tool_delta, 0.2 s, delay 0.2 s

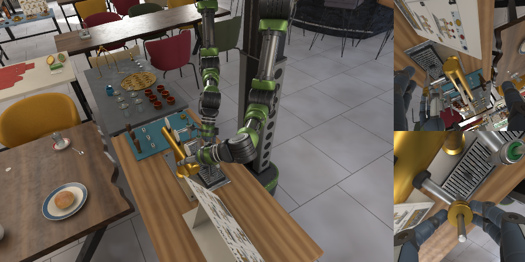R -8 802 792, 1 100 4, 30 -4 95, 31, tips 0 -25 145, 12 23 147, -12 23 146. L -52 710 614, -37 84 40, -93 -35 -11, 126, tips 0 75 146, 12 -74 147, -12 -74 147. Base. Camera 1003, -5 66 75, 100 8 0

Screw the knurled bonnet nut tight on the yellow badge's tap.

R501500499500500516483t500523491i500484494m500484495 Lt500500499i500500500m500499500 B500500500
